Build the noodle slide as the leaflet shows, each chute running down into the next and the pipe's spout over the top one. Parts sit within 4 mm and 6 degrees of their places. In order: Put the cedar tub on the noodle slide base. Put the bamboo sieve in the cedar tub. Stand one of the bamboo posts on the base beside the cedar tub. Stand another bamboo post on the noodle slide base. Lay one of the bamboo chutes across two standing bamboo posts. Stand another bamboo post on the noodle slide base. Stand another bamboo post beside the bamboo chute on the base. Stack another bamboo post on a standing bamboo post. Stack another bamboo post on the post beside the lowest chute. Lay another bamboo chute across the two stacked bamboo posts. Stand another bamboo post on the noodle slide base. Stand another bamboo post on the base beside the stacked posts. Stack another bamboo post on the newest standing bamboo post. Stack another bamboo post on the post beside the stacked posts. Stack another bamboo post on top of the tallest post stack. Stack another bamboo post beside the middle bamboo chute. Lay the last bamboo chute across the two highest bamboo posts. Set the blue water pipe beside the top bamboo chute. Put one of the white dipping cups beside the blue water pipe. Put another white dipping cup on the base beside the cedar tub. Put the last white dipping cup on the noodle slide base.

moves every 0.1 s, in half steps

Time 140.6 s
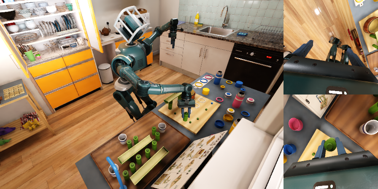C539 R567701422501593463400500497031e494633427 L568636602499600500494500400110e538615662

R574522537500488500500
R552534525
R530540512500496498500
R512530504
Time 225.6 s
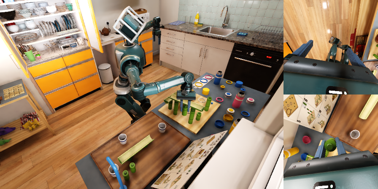C539 R559670410496593463401503517031e486627410 L532636635499600500536500407110e479615677

R585452557500500492500
R585464557500500500500
R587478561500500508500e603474545
R589490563502500508500e605476555
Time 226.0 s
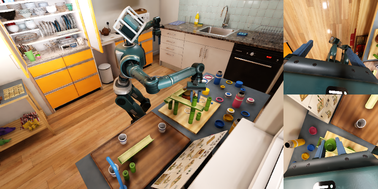C539 R577664422495593463402501517031e506623417 L532636635499600500536500407110e479615677

R589496561500500504500e597480561
R581510555
R571522549500498500500
R550548533
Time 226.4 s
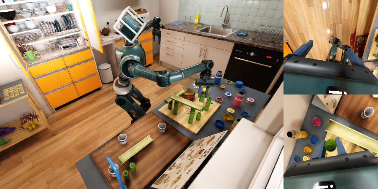C539 R593667434493593463401500517031e524620430 L532636635499600500536500407110e480615677

R528570518
R510592506
R504600500
R500588498
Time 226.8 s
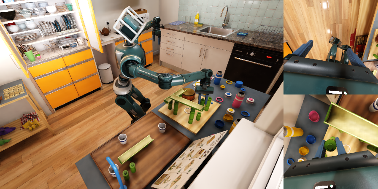C539 R595683435494593463401500517031e527627432 L532636635499600500536500407110e480615677

R500564500
R500534502
hold
R500500500
hold
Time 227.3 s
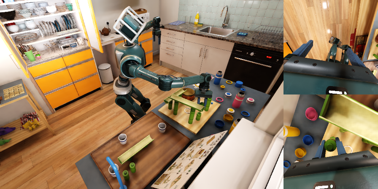C539 R595692435494593463401500517031e527631433 L532636635499600500536500407110e480615677

R500502500
R498514498
R498528498
R498530496
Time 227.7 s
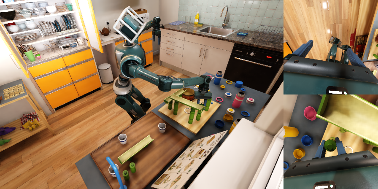C539 R595696435494593463401500517031e527632433 L532636635499600500536500407110e480615677

R500522498
R500516500
R500516502
R500514500
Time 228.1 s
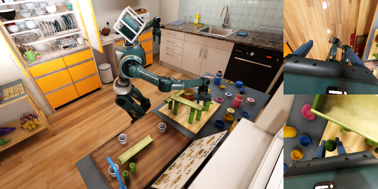C539 R595699435494593463401500517031e527634433 L532636635499600500536500407110e480615677

R500510500
R500506500
R500504500500502500500
hold
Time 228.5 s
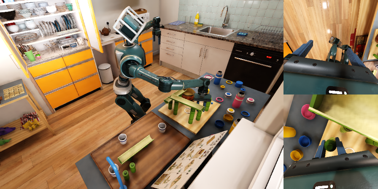C539 R595700435494593463401500517031e528634433 L532636635499600500536500407110e480615677

hold
R500500500
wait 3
R500500500500500500512
hold
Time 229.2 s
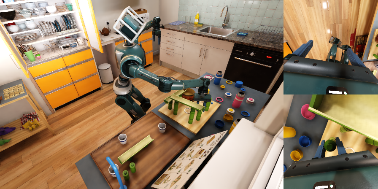C539 R595700435493593463402500517037e528634433 L532636635499600500536500407110e480615677

hold
hold
hold
R500482500
R500460500
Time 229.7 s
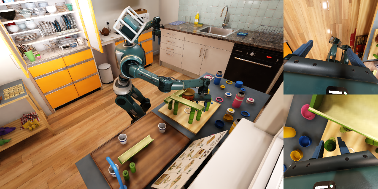C539 R595699435493593463402500517043e527634433 L532636635499600500536500407110e480615677

R500428500
R498408500
R492402500
R480408498
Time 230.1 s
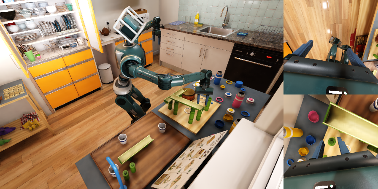C539 R594682435494593463402500517043e526627431 L532636635499600500536500407110e480615677

R458430495
R434454491500500500504
R414482485
R400498481500500500500
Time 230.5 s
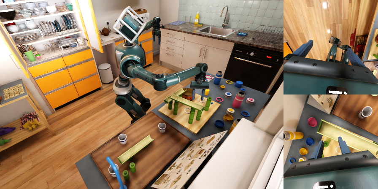C539 R582671433494593463402501517047e516624423 L532636635499600500536500407110e480615677

R394508475500500496500
R394510469500500492500
R396514463500500494500
R399520457
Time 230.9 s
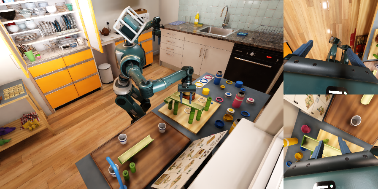C539 R563672428498593463402505517047e494627412 L532636635499600500536500407110e480615677

R403524451
R405524447500500506500
R407524441500500508500
R409524437500502508500
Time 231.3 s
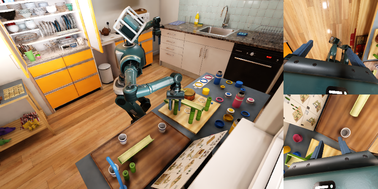C539 R540677415496593463401502517047e472629409 L532636635499600500536500407110e480615677

R413524435e400516509 Le500500500
R417524431
R419524427
R421522425
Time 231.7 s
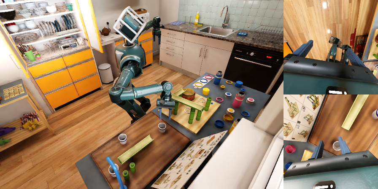C539 R522682401494593463401501517047e451632412 L532636635499600500536500407110e480615677

R423522423e420506529
R427524421e432508529
R429524419e444504527
R429522417e452500525
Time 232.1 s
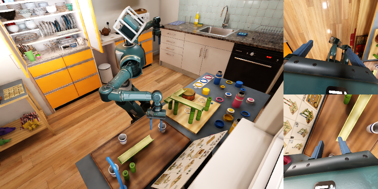C539 R506687384494593463402500517047e436633418 L532636635499600500536500407110e480615677

R429524419e460504524
R429524417e468502520
R431522417e476502516
R429522417e480506514
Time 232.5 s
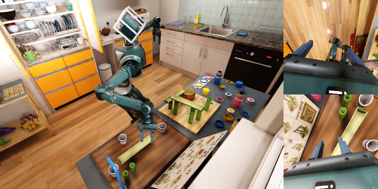C539 R491692367493593463401500517047e429633422 L532636635499600500536500407110e480615677

R431522419e490508508
R429524419e496510504
R433526425
R439530435
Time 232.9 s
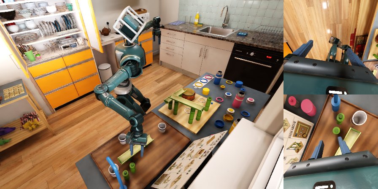C539 R476697350493593463402500517047e427635423 L532636635499600500536500407110e479614677

R459536453
R476542474
R490532488
hold
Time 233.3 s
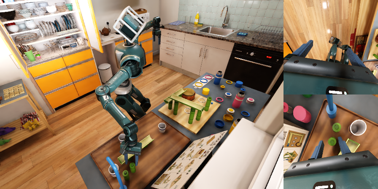C539 R470705343493593463401500517047e429637422 L532636635499600500536500407110e479614677

R500502500
hold
hold
R500512502e500510500
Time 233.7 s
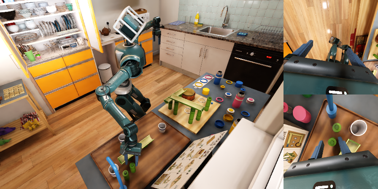C539 R470705343493593463401500517047e429637422 L532636635499600500536500407110e479614677

R500528502e504518498
R500554500e510524496
R500574500e516526494
R500564500
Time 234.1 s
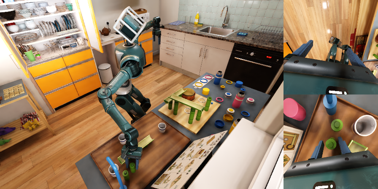C539 R470717343493593463401499517047e431641421 L532635635499600500536500407110e480615677

R500532500
R500508500
R500502502
R500500500500500498477
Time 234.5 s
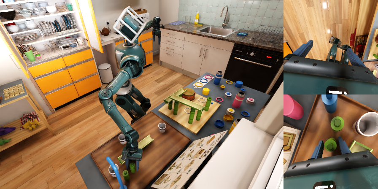C539 R470719343493593463401500517046e432643421 L532636635499600500536500407110e480615677

R500500500
hold
hold
hold
hold
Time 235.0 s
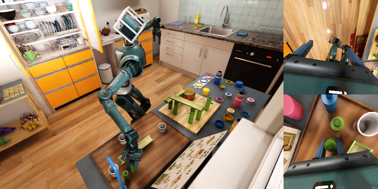C539 R470719343494593463401500517030e432643421 L532636635499600500536500407110e480615677

R500476500
R502450502
R514434514500498502500e486474504
R534432526500494502500e486478506
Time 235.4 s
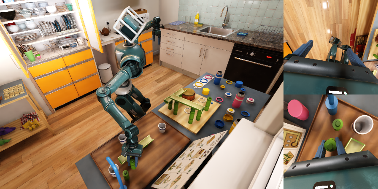C539 R472709345494593463401500516030e430639422 L532636635499600500536500407110e480615677

R557442543500490500500e490482504
R573454555500490500500e500484498
R583462563502488500500e508490494
R587462565502486500500e514492490
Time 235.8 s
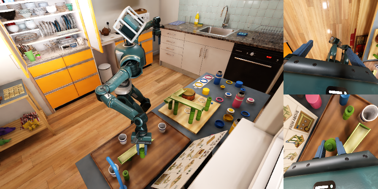C539 R487699357497593463400500508030e429636422 L532635635499600500536500407110e479614677

R585464565500486500500e520490486
R585464567500488500500e524492484
R587462567500488500500e532492480
R587462565500488500500e538494478
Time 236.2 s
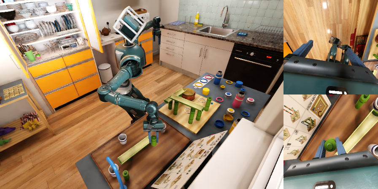C539 R506692371500593462400500499030e434634419 L532636635499600500536500407110e479615677

R587462565500486500500e546496477
R587462565502486500500e550498477
R585464565502486500500
R585462565500488500500
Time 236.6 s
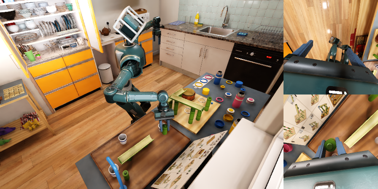C539 R524684385504593463401500489030e445633414 L532636635499600500536500407110e479614677

R585462567500488500500
R587462567500486500500
R587464565500486500500
R585464565500488500500
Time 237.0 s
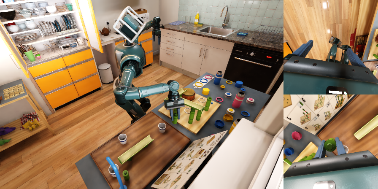C539 R542676399507593463402500480030e461630410 L532636635499600500536500407110e479614677

R587462565500488500500
R587462565500486500500
R587462567500486500500
R585462567500488498500
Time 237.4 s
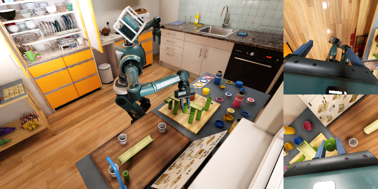C539 R560668413510593464404499471030e481628410 L532636635499600500536500407110e479614677

R587468567500488498500
R587476567500486500500
R589486567500486500500e594482533
R591494569500486500500e590478539
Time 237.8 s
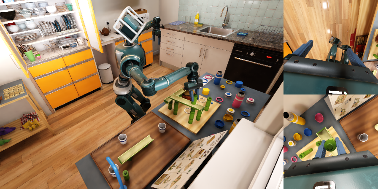C539 R579664427514593465407499462030e501624415 L532636635499600500536500407110e479615677

R591500569500486498500
R591508571500486498500
R591512569500486500500
R593512569500486500500
